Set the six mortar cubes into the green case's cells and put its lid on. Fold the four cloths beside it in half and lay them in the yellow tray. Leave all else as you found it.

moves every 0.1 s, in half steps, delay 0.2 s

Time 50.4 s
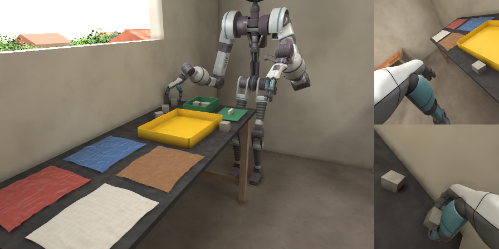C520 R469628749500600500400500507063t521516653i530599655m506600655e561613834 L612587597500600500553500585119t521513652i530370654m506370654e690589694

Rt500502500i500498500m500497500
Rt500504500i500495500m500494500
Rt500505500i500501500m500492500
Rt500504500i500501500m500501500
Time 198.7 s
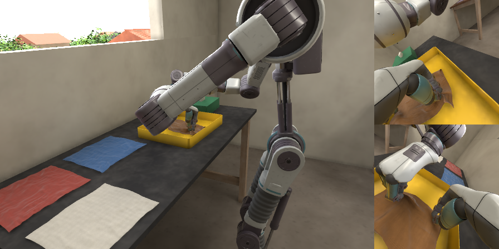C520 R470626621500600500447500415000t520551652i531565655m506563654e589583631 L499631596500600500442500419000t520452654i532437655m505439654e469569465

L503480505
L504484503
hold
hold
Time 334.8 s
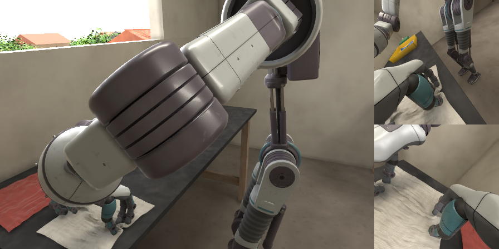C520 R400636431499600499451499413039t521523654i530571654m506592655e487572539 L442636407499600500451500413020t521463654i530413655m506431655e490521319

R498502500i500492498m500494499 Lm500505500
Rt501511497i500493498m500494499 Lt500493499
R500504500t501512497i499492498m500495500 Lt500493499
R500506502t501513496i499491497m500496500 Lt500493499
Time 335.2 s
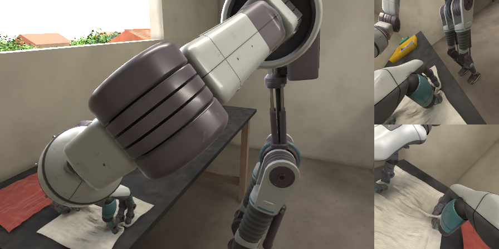C520 R400637431499600499451499413010t522543650i530562651m506584653e488572539 L442636407499600500451500413013t521459654i530413654m506438654e490521319

Rt501514496i500489497m500496500 Lt500493499
Rt502515495i500488496m500496499 Lt500493499
R500508500i500488496 Lt500492499
Rt502516495i499487495m500497500 Lt500496499
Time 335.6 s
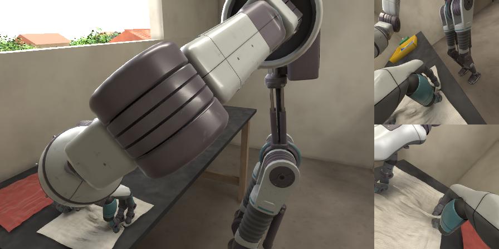C520 R400637431499600499451499413006t522544651i529562652m506577652e488572539 L443636407499600501451500413009t521456654i530413654m505439655e490521319

Rt502517495i499487495 Lt501488496i500506499m501504498
R500506502i498487495m500498500 Lt502480492i500512497m501507496
Rt503518495i498486495m500498500 Lt502473490i500515497m501509495
Rt503519494i498485494m500498500 Li500511497
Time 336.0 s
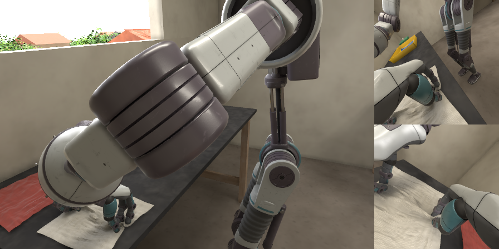C520 R400637431499600499451498413003t521544651i531560653m506573652e488572539 L442636407499600501451500413006t522454654i530416654m506438655e490521319

Ri499484494m500497500
Rt504521493
Rm500497499
hold
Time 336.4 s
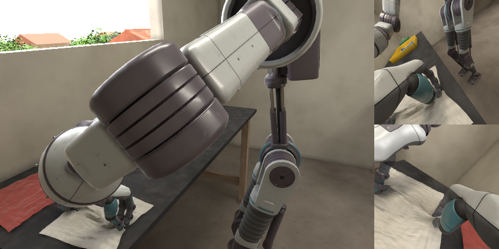C520 R401637431499600499451498413002t518544652i526560654m506571652e488572539 L443636407499600501451501413000t526445652i530423653m505439655e490521319

Rt506522493
Rm500499500
R500506502 L498502500
R500502502 L498498500
R500496502 L500492500
R500488502 L500484500
R500480500 L500480500t498484493
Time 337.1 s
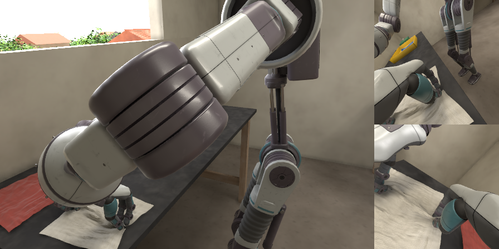C520 R400636431499600499451499413001t518544652i526561654m506569652e488572539 L443635407500600501450501413000t526444651i530423653m505439655e490521319

R502478500m500499500 L500480500
R502480500 L500480500
R502482500t506522493 L500480500498500498500
R500480498 L500480500
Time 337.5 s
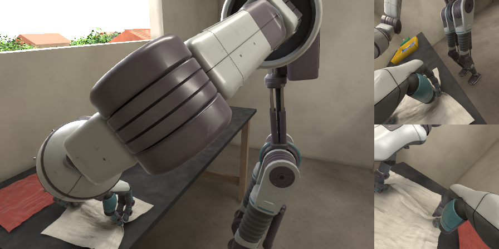C520 R400633431499600499451499413000t518544652i526561654m506569652e487571540 L442632407499600501451500413000t526444651i530423653m505439655e491519318

R500484498 L500484500
R500488500m500498499 L500488500
R500492500 L500492500
R500494500 L500496500
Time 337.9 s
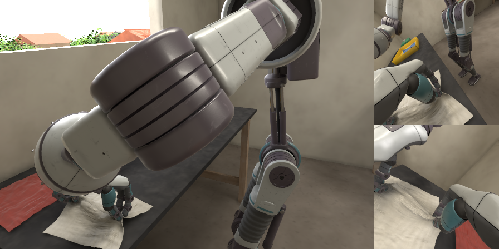C520 R401629431499600499451499413000t518544652i526561654m506569652e486570541 L442627407500600500451500413000t526444651i530423653m505439655e492517317

hold
hold
hold
R500494500 L500494500
R500486500 L500486500
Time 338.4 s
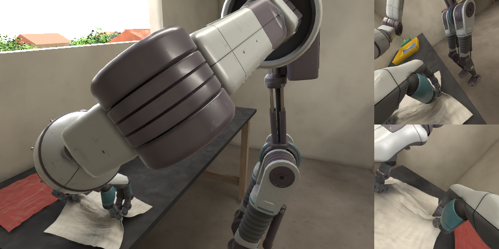C520 R401627431499600499451499413000t518544652i526561654m506569652e486570541 L442626407500600500451500413000t526444651i530423653m505439655e492517317

R500476500 L500476500
R502472502 L502472502
R502470502 L502468502
R500470502 L500468502
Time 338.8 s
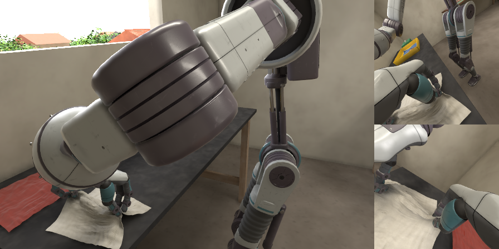C520 R401624431499600499451499413000t518544652i526561654m506569652e485569542 L442623407500600500451500413000t526444651i530423653m505439655e493516316

R500468502502500498500 L498468502
R500468502 L500470502
R500472500 L500474500
R500478500 L500478500
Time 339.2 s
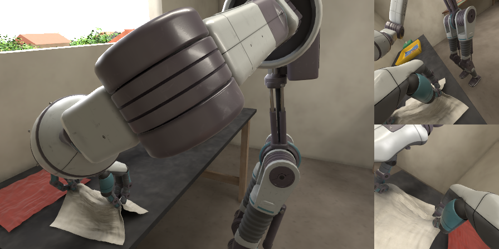C520 R401617432500600500450500413000t518544652i526561654m506569652e484567543 L442615408500600500451500413000t526444651i530423653m505439655e494513315

R500484500 L500484502
R500488502 L500488502
hold
R498498500
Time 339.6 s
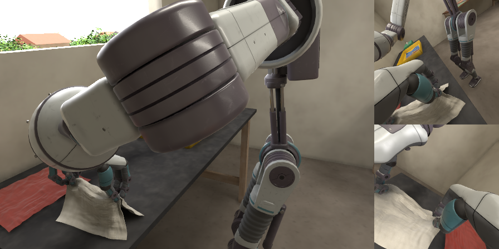C520 R401612431500600500450500413000t518544652i526561654m506569652e483565544 L442611408500600500451500413000t526444651i530423653m505439655e495511314

hold
hold
hold
hold
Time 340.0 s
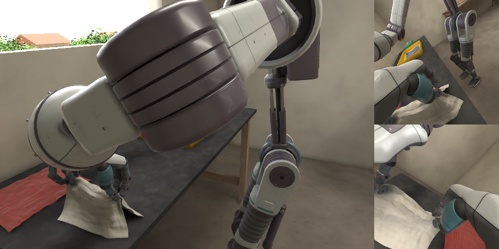C520 R401612432500600500450500413000t518544652i526561654m506569652e482564544 L442611408500600500451500413000t526443651i530423653m505439655e495511314

R502486502 L502486502
R501470504e491484513 L502468502
R500450508 L499450506
R500440510 L500440510
R501436515 L503436515
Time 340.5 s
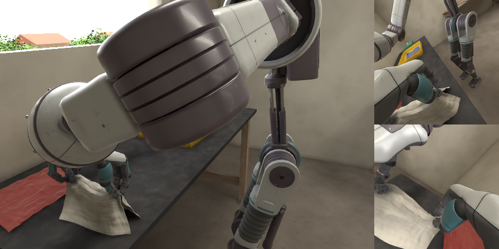C520 R401610432500600500450500413000t518544652i526561654m506569652e482563545 L442609408501600500451500413000t526443651i530423653m505439655e496510314

R504436521 L504440519
R506444530 L506446530
R507450538 L509450538
R509454547 L509454547
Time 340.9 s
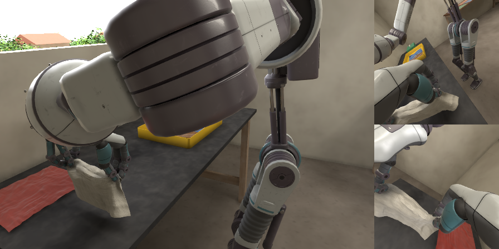C520 R401595435500600500450500413000t518544652i526561654m506569652e479558549 L443594411500600500451500413000t526443651i530423653m505439655e497507313

R510458553 L510458551
R512464555 L514464554
R513466558 L515466556502500500500e475504513
R515472558 L515472558
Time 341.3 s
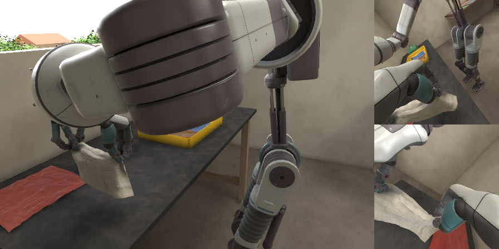C520 R403585444500600500450499413000t518544652i526561654m506569652e480555558 L445584420500600500451500413000t526443651i530423653m505439655e494507314

R517478560e518488554 L517478560
R516486562 L518488563
R517492567 L518492563
R519498567 L520496563
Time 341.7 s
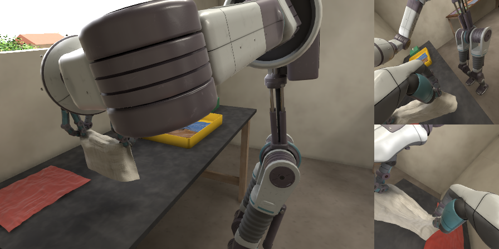C520 R407579457500600500450499413000t518544652i526561654m506569652e484553569 L449578433500600500451500413000t526443651i530423653m505439655e488509318

R520500565 L522498565
R520500565 L522500565
R522500565 L522500565
R521500567 L522500565e456520538
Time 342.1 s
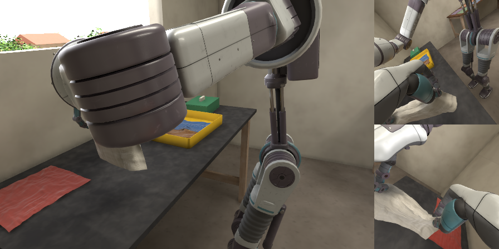C520 R411578471500600500450499413000t518544652i526561654m506569652e490553580 L453577447500600500451500413000t526443651i530423653m505439655e480515324

R521502567 L522500565e455518542
R521500567 L522500565
R520498565 L522498565
R522502565 L522500565
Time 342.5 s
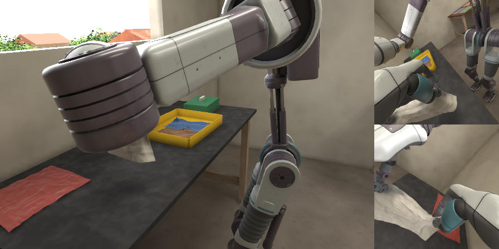C520 R416578485500600499450499413000t518544652i526561654m506569652e499553591 L458577461500600500451500413000t526443651i530423653m505439655e471520332

R522502565e543490549 L522500565
R522498565 L522500565500502500500
R519498567 L522500565
R520502565500500500500 L522502565e460518557
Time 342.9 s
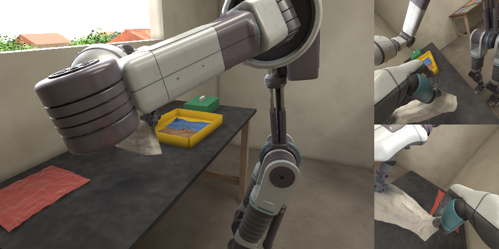C520 R420578497500600499450499413000t518544652i526561654m506569652e508552601 L462577473500600500451501413000t526443651i530423653m505439655e461525343

R519502561 L521500559e465512554
R513500539 L513498537
hold
Li500507498
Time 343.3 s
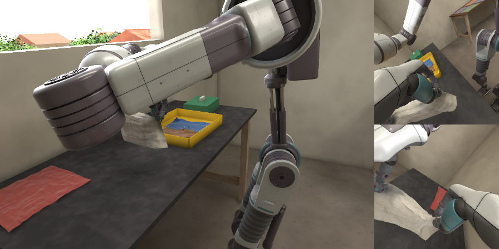C520 R425578513499600499450499413000t518544652i526561654m506569652e518550610 L467577489500600500450500413000t526443651i530423653m505439655e453529356

hold
L500500498
hold
R499500504 L499500504
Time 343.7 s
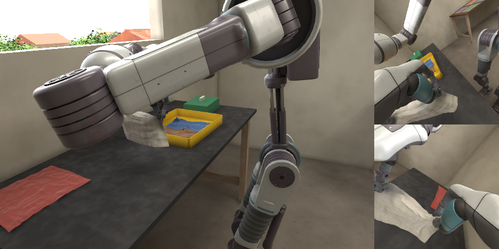C520 R425578514500600500450499413000t518544652i526561654m506569652e519550611 L467577490500600500450500413000t526443651i530423653m505439655e452530357

R497500504
hold
L500500500
L500500500
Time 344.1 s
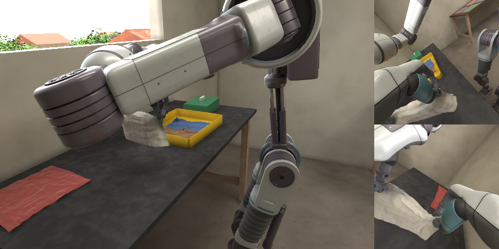C520 R425578515500600500450499413000t518544652i526561654m506569652e519550611 L467577491500600500450500413000t526443651i530423653m505439655e452530358

hold
R500500502
R505500517500502500500 L505500517
R514500542 L514500542
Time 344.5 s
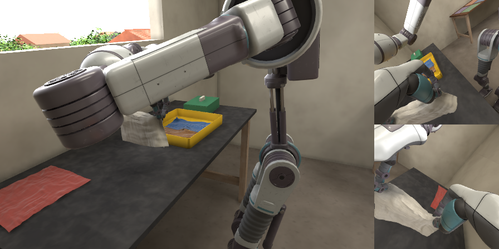C520 R425578515500600500450499413000t518544652i526561654m506569652e519550611 L467577490500600500450500413000t526443651i530423653m505439655e452530358

R521500561 L521500561
R523498570500500500500 L523500570
R523500570 L523500570
R521502567 L522500565
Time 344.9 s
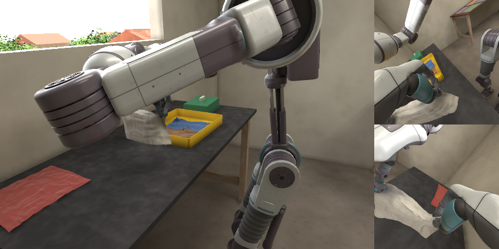C520 R428578522500600500449500414000t518544652i526561654m506569652e524548615 L470577498500600500450500413000t526443651i530423653m505439655e448532365

R520500565 L520500563500502502500e472508572
R520498565 L522498563e474506572
R522500565 L522500565e480508571
R521500567 L524500566e484512570
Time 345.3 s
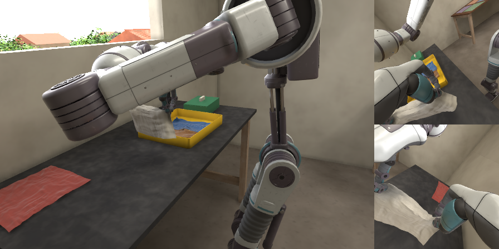C520 R432578537499600500449499414000t518544652i526561654m506569652e535546622 L474577512500600500449500414000t526443651i530423653m505439655e442535381

R519500567 L522500565e484510570
R520500565 L522500565e486510571
R520500565 L520500565e490510571
R520498565 L520498565e492506570
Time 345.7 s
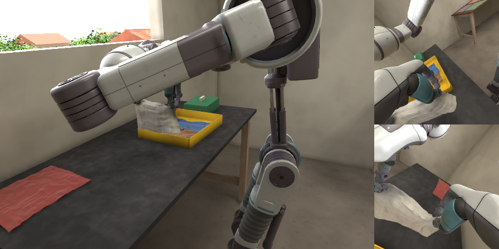C520 R437578551500600500449500414000t518544652i526561654m506569652e545542628 L479577526500600499449499414000t526443651i530423653m505439655e438537397

R522500565 L522500565e494506570
R522500565 L522500565e496506571
R522500565 L522500565e499504569
R522500565 L522500565
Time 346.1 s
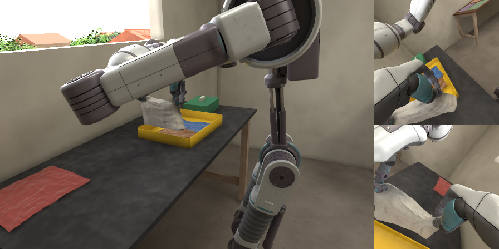C520 R442578565500600500449500414000t518544652i526561654m506569652e555538632 L484577540500600499449499414000t526443651i530423653m505439655e436539413

R519500567500502500500 L522500563
R520500565e536474513 L522500563
R522502565 L522502563
R522502565 L520504563
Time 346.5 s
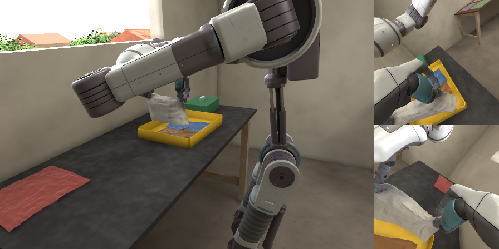C520 R446578579500600500449499414000t518544652i526561654m506569652e564533635 L489577554500600499449499414000t526443651i530423653m505439655e437539428

R523512562 L523510562
R523516560 L525516560
R526522556 L526524556
R526528554 L526530552
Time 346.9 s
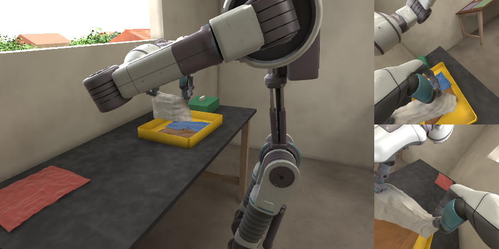C520 R451579593500600500448499414000t518544652i526561654m506569652e572529637 L494578568500600499449499414000t526443651i530423653m505439655e439540443

R525530548 L526532546
R521528541 L521528541
R516522532 L516522532e513508529
R510516522 L512518521e507504518
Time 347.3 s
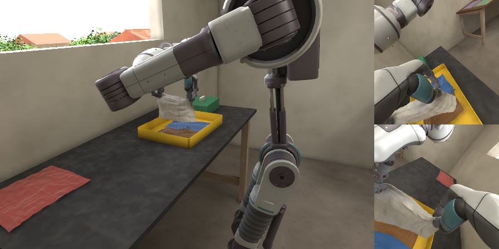C520 R457585604500600500448500414000t518544652i526561654m506569652e578527638 L499584579500600499449499414000t526443651i530423653m505439655e443543454

R506510511 L506510509
L502504502
R500498500
hold
